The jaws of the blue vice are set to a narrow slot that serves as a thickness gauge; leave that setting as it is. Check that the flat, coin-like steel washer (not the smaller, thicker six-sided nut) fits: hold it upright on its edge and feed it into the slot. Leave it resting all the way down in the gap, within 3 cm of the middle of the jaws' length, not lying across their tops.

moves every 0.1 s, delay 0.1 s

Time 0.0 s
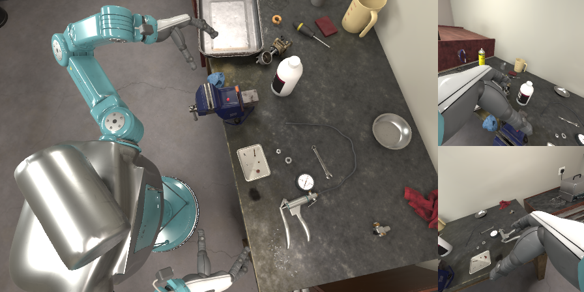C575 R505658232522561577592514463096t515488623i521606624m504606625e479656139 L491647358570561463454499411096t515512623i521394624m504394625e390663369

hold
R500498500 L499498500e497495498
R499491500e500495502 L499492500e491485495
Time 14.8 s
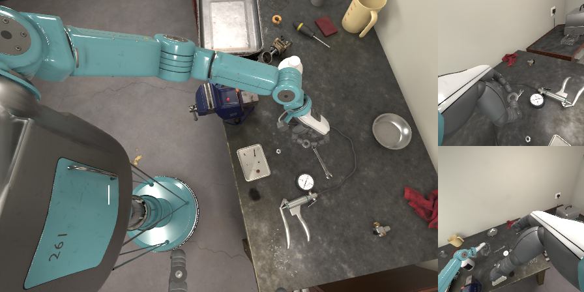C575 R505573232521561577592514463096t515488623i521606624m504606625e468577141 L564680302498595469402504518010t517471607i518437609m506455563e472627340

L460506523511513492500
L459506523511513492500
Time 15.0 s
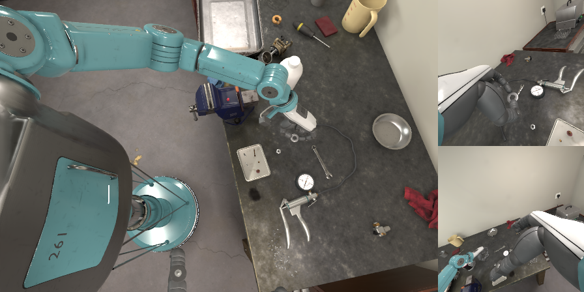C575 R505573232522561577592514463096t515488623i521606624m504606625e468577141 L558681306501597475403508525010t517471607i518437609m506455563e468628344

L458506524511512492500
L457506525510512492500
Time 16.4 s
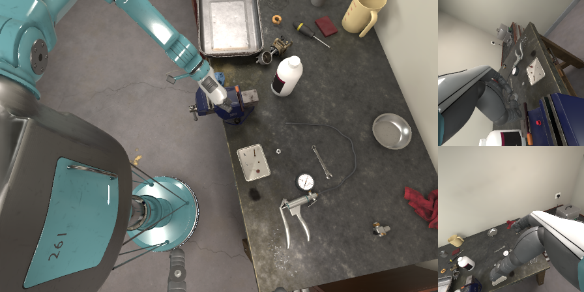C575 R505573232522561577592514463096t515488623i521606624m504606625e468577141 L505689340543589513449512585010t517471607i518437609m506455563e426601381

L481504513509514492500
L482504513509514492500
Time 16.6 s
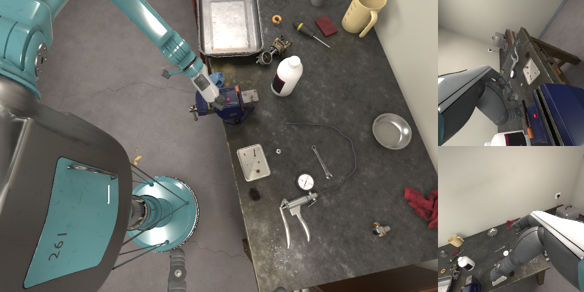C575 R505573232522561577592514463096t515488623i521606624m504606625e468577141 L501690343550586514459509591010t518471607i518437609m506455563e424600382

L483504513509514492500
L485504512509514492500
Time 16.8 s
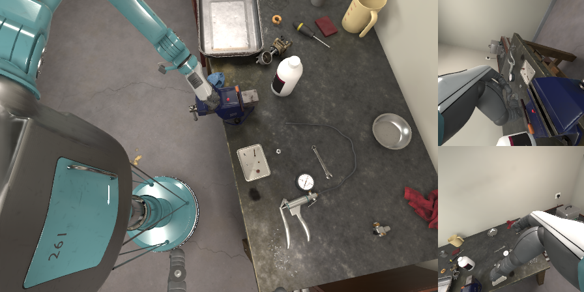C575 R505573232522561577592514463096t515488623i521606624m504606625e468577141 L498691346556582514469506595010t518471607i518437609m506455563e422598382

L487504511508513493500
L491503507505508496500
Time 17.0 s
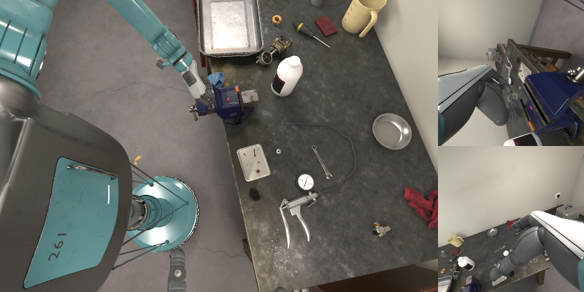C575 R505573232522561577592514463096t515488623i521606624m504606625e468577141 L495691348562578513479501598010t518471607i518437609m506455563e421597383

hold
hold
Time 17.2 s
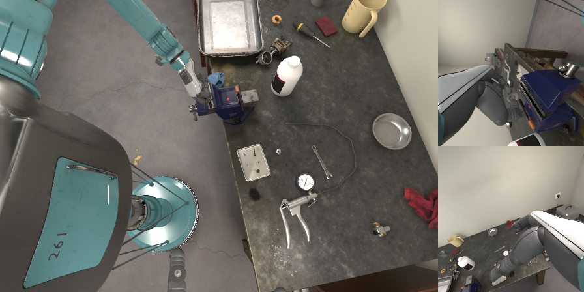C575 R505573232522561577592514463096t515488623i521606624m504606625e468577141 L494692349563577512481500598010t518471607i518437609m506455563e421597383

hold
hold
L499503501501500493500
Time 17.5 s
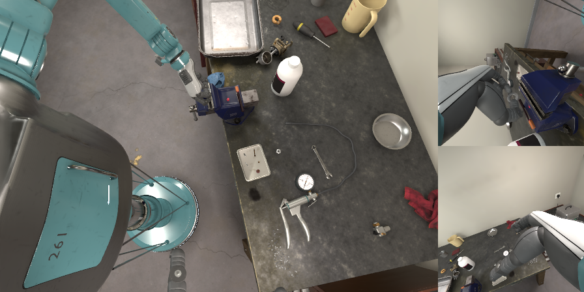C575 R505573232522561577592514463096t515488623i521606624m504606625e468577141 L494692348563577512481500598010t518471607i518437609m506455563e421597383

L498506502503500486500
L497508502503499482500
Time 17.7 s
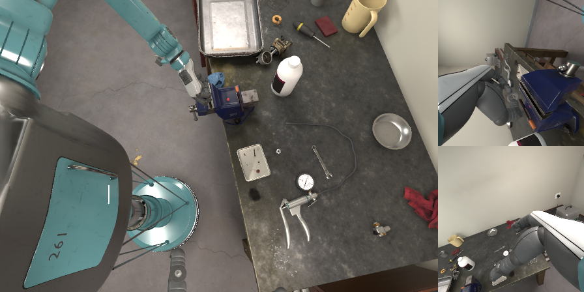C575 R505573232522561577592514463096t515488623i521606624m504606625e468577141 L494692349568572513481500598010t518471607i518437609m506455563e414602381

L497507502503500482500
L497507501503500483500
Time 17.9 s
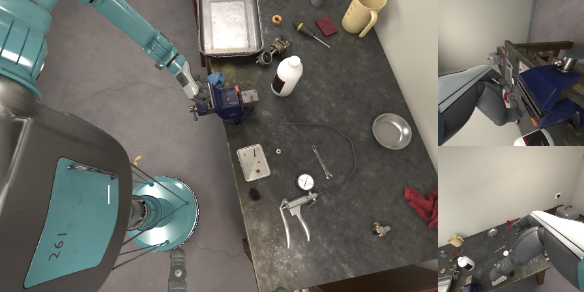C575 R505573232522561577592514463096t515488623i521606624m504606625e468577141 L494693349577562515481500598010t518471607i518437609m506455563e407610377

L498507501504500483500
L499505501504500482500
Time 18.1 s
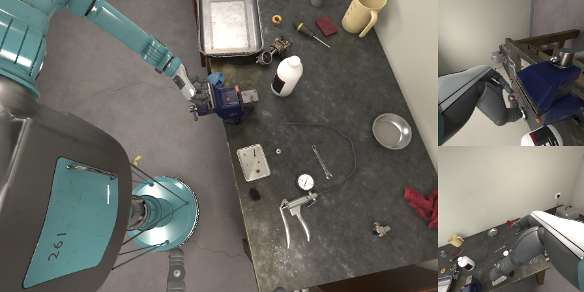C575 R505573232522561577592514463096t515488623i521606624m504606625e468577141 L494694349584552516481500598010t518471607i518437609m506455563e402616373

L498504501503500484500
L499503500502500490500
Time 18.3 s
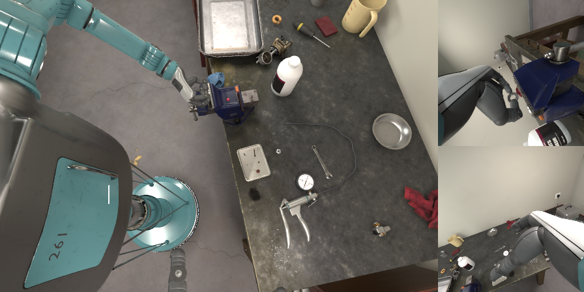C575 R505573232522561577592514463096t515488623i521606624m504606625e468577141 L494695350589543517481500598010t518471607i518437609m506455563e400619370

hold
L500500500
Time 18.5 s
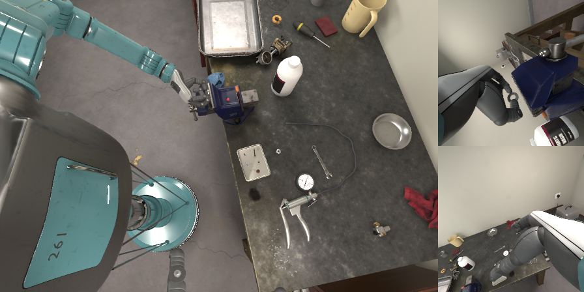C575 R505573232522561577592514463096t515488623i521606624m504606625e468577141 L494695350592535517481500598010t518471607i518437609m506455563e398623367

hold
hold
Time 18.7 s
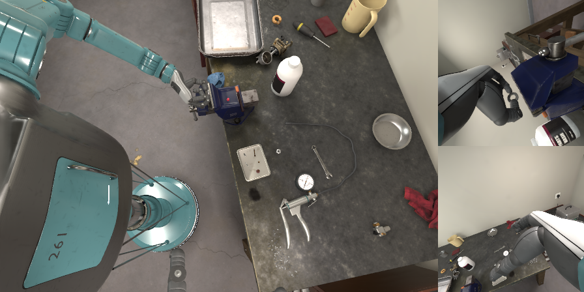C575 R505573232522561577592514463096t515488623i521606624m504606625e468577141 L494695350592535517481500598010t518471607i518437609m506455563e398623367

L500501500
L500503500
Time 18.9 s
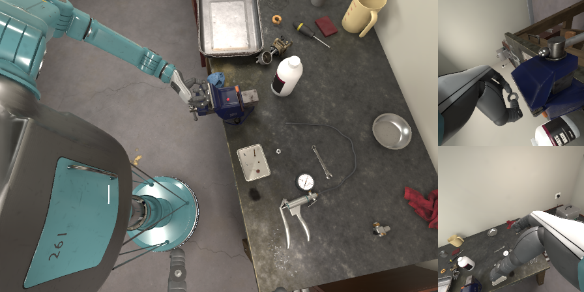C575 R505573232522561577592513463096t515488623i521606624m504606625e468577141 L494695350592535518481500598010t518471607i518437609m506455563e398623367

R500500500 L501505500
L500505500
